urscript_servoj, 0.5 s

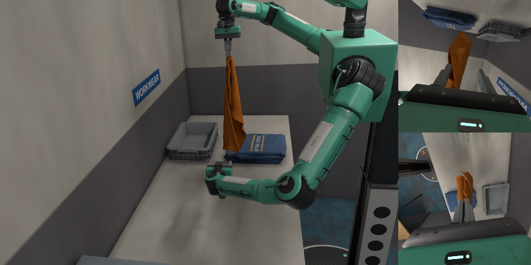R joints 118 38 -92 99 -65 101 -26, 543 -163 702, -1 0 -100, 100 0 -1, 3. L joints 34 33 -61 75 141 -53 -106, 568 57 247, 1 -99 -14, 100 1 1, 61. Torso joints 921. Base. Camera 350 1309 1016, 22 -88 -43, -98 -20 -9
servoj([2.0567, 0.6601, -1.6056, 1.7352, -1.1412, 1.7598, -0.4621]) # right
rq_move(248) # right
servoj([0.5959, 0.5832, -1.0602, 1.3058, 2.4667, -0.9259, -1.8569]) # left
rq_move(114) # left
set_torso([0.921])
set_base([0.000, 0.000, 0.0000])

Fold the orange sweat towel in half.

servoj([2.0574, 0.6595, -1.6058, 1.7350, -1.1410, 1.7604, -0.4603]) # right
rq_move(246) # right
set_base([0.000, 0.000, 0.0003])
